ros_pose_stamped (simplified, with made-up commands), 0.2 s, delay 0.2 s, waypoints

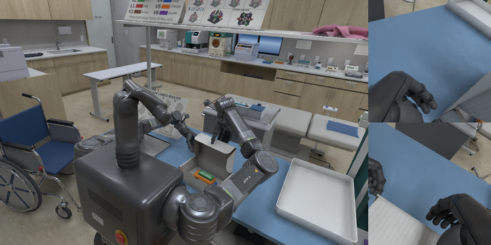R 549 -29 227, -30 16 -94, 95 -7 -31, 56, tips 15 11 124, 21 82 125, 4 82 125, -12 83 122, -27 85 109. L 599 123 85, -56 -51 -66, -81 49 31, 16, tips 15 -29 124, 21 -59 126, 4 -60 125, -13 -56 122, -28 -61 109. Base. Camera -323 -385 788, 75 48 -45, 55 -83 4
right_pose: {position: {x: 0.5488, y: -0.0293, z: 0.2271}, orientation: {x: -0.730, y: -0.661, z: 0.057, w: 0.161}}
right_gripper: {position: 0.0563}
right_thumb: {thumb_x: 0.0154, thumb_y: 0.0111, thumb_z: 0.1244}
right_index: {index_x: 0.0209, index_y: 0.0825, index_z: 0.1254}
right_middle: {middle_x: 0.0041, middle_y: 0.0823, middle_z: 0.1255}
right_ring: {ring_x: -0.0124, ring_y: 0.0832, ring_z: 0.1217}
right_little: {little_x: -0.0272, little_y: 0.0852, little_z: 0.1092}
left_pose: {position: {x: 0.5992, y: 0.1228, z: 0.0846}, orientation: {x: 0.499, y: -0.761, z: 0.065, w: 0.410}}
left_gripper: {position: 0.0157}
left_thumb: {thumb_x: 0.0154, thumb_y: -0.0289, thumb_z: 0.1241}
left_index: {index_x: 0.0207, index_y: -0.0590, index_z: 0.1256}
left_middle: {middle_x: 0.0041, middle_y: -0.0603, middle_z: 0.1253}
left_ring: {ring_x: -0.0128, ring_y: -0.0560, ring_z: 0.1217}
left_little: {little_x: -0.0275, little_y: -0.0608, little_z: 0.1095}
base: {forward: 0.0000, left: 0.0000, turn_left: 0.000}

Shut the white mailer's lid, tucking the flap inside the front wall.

right_pose: {position: {x: 0.5496, y: -0.0290, z: 0.2264}, orientation: {x: -0.731, y: -0.661, z: 0.053, w: 0.160}}
right_gripper: {position: 0.0519}
right_thumb: {thumb_x: 0.0152, thumb_y: 0.0157, thumb_z: 0.1243}
right_index: {index_x: 0.0208, index_y: 0.0827, index_z: 0.1254}
right_middle: {middle_x: 0.0041, middle_y: 0.0818, middle_z: 0.1255}
right_ring: {ring_x: -0.0124, ring_y: 0.0834, ring_z: 0.1217}
left_pose: {position: {x: 0.5997, y: 0.1238, z: 0.0854}, orientation: {x: 0.501, y: -0.762, z: 0.065, w: 0.406}}
left_gripper: {position: 0.0016}
left_thumb: {thumb_x: 0.0154, thumb_y: -0.0358, thumb_z: 0.1242}
left_index: {index_x: 0.0208, index_y: -0.0514, index_z: 0.1257}
left_middle: {middle_x: 0.0041, middle_y: -0.0521, middle_z: 0.1253}
left_ring: {ring_x: -0.0128, ring_y: -0.0515, ring_z: 0.1216}
left_little: {little_x: -0.0276, little_y: -0.0535, little_z: 0.1095}
base: {forward: 0.0000, left: 0.0006, turn_left: 0.000}
